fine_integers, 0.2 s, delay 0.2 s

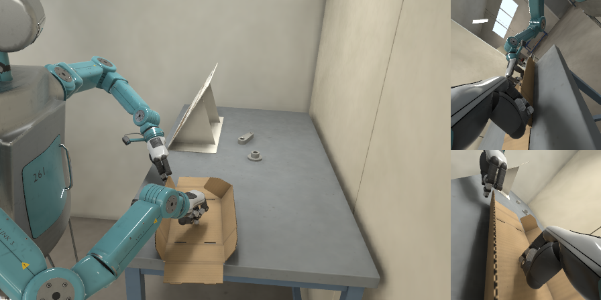R 501 47 14, 16 26 -95, 51 80 30, 0, tips 21 44 80, 17 51 125, 6 44 74. L 392 227 35, 30 -22 -93, -34 89 -32, 0, tips 21 -45 80, 17 -48 125, 6 -44 74. Base. Camera 550 -788 618, 2 91 -42, 100 0 5
50078,4733,1379,8501,28992,4515,0,2087,4434,8038,1670,5070,12534,600,4368,7442,39213,22672,3472,-5707,28019,-4013,0,2077,-4452,8045,1721,-4786,12452,585,-4370,7436,0,0,0

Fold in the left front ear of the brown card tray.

50114,4706,571,8547,29045,4331,0,2090,4380,8000,1566,5594,12639,601,4368,7432,44342,22358,2760,-5046,28587,-5592,0,2074,-4463,8051,1718,-4786,12488,584,-4370,7427,-5,0,0
